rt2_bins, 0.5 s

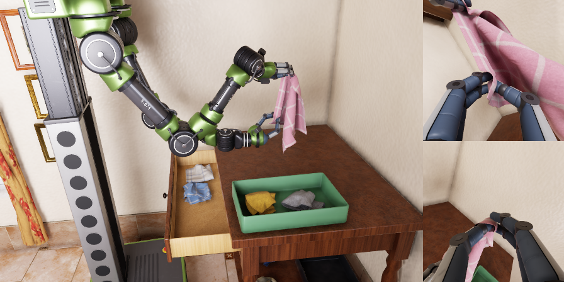R 716 -84 1237, 94 27 -19, 33 -75 57, 0, tips 0 -6 146, 12 2 147, -12 4 147. L 692 -50 1043, 84 24 48, 53 -59 -62, 0, tips 0 0 139, 12 -7 144, -12 -7 144. Base. Camera 256 -1214 1542, 12 89 -43, 99 -16 -5

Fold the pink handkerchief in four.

0 128 128 128 128 128 128 255 128 138 119 128 120 121 128 120 122 128 128 128 128 128 128 255 128 128 128 128 128 128 128 128 128 128 128 128
